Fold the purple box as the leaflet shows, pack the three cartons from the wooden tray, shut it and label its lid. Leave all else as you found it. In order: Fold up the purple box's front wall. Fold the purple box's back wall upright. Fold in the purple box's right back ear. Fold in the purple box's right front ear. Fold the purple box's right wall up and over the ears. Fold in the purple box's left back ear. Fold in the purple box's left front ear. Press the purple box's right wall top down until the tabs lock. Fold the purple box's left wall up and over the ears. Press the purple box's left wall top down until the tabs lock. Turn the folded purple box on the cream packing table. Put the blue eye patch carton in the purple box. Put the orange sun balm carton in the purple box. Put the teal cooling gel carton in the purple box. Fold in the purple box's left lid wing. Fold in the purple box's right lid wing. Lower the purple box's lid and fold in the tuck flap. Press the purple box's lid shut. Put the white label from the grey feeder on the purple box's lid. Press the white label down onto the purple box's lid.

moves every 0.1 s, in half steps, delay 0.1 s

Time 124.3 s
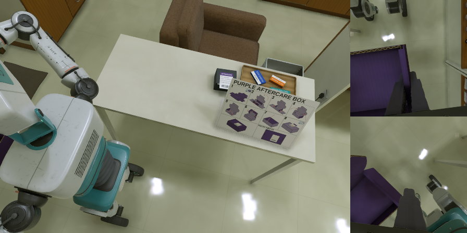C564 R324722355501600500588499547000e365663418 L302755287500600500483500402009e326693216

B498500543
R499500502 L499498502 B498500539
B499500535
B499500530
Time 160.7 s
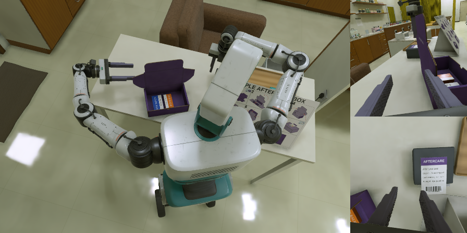C564 R574752443500600499591500458048e635682398 L458752438596521518518500402070e419720357

R617506523501550498500e563510462
R621508516500548500500e563514457
R621508516500548500500e556514458
R619508515501550498500e548512461
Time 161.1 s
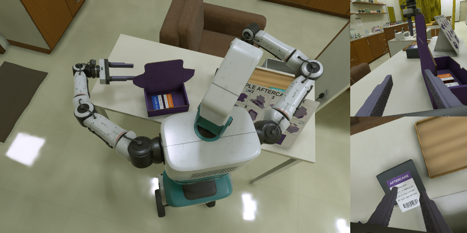C564 R601753448499600499569500427048e649685389 L458752438596521518518500402070e419720357

R617512506501550498500
R616516489501548498500
R615520473501548498500
R613524464501550498500
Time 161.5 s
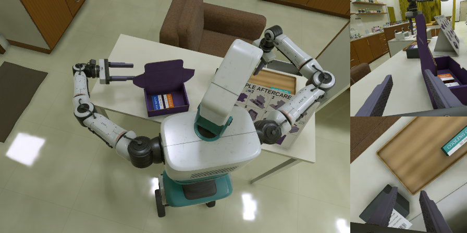C564 R627757446499600500536500407048e660690378 L458752438596521518518500402070e419720357

R611526458500550500500
R610526456498548499500
R608534461498548499500
R602546472500546500500
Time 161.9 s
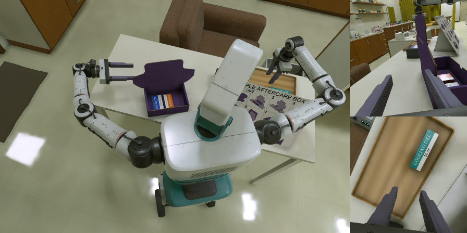C564 R652763437499600500499500400048e669697363 L458752438596521518518500402070e419720357

R586550484501536498500
R561546494499526497500
R536534500499516497500
R514516502
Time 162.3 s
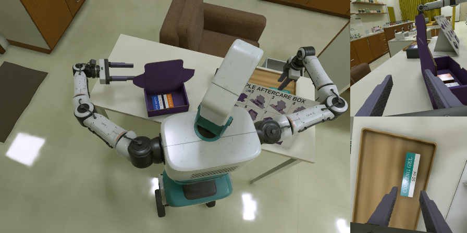C564 R666773435500600500477500403048e671700360 L458752438596521518518500402070e419720357

hold
R500498500
hold
hold
R503518499500498500503
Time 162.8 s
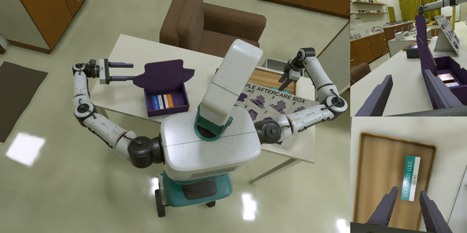C564 R667773435500600500477500403048e671700360 L458752438596521518518500402070e419720357

R505538498
R505554498
R503560499
R501550498
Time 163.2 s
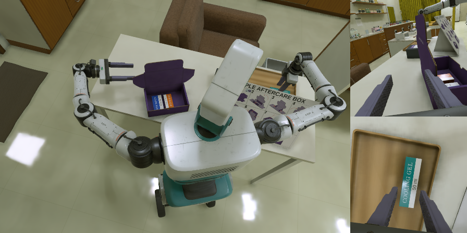C564 R668784434500600500478500403051e671702361 L458752438596521518518500402070e419720357

R500534500
R500518500
hold
hold
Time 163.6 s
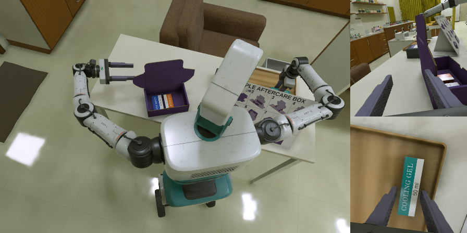C564 R668789434500600500478500402051e670702362 L458752438596521518518500402070e419720357

hold
hold
R500500500500500500497
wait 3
R500500500500500500497
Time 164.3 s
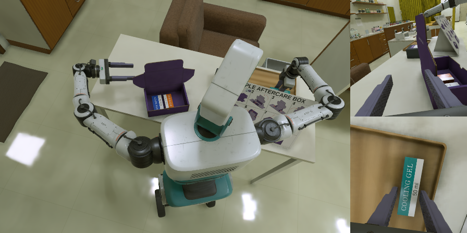C564 R668789434500600500478500403048e670702361 L458752438596521518518500402070e419720357

hold
R500500500500500500497
hold
R500500500500500500497
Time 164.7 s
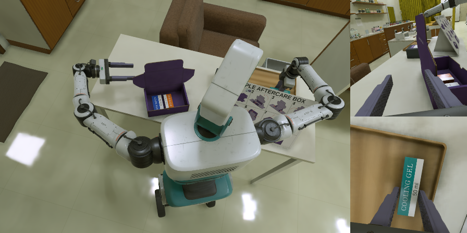C564 R668789434500600500478500403042e670702361 L458752438596521518518500402070e419720357

hold
R500500500500500500497
hold
R500500500500500500497
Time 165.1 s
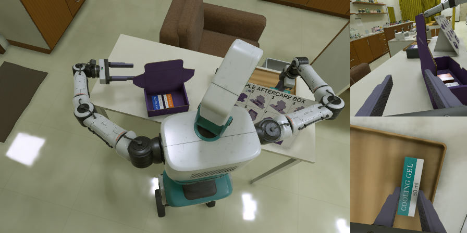C564 R668789434500600500478500403035e670702361 L458752438596521518518500402070e419720357

hold
R500496500500500500497
R500474500
R497446501500498500500
R482418500500492500500
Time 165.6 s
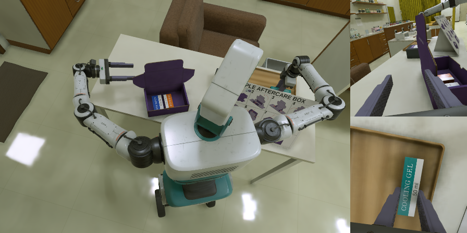C564 R667783434500600500478500402035e671702360 L458752438596521518518500402070e419720357

R462402500500486500500
R440410504500476500500e497478507 Le500502500
R420430514499466502500 Le499494502
R404450529500458500500
